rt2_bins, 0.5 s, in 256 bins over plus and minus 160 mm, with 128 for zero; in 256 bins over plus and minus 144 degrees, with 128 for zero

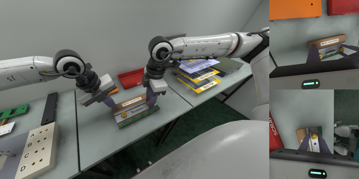R 362 -226 46, 0 0 -100, -97 25 0, 37. L 414 -61 44, 1 -32 -95, 3 -95 32, 0. Base. Camera 143 -36 403, 65 -32 -69, -44 -90 0

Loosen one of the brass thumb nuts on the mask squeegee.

0 128 128 129 128 128 72 181 128 128 128 128 128 128 255 128 128 128
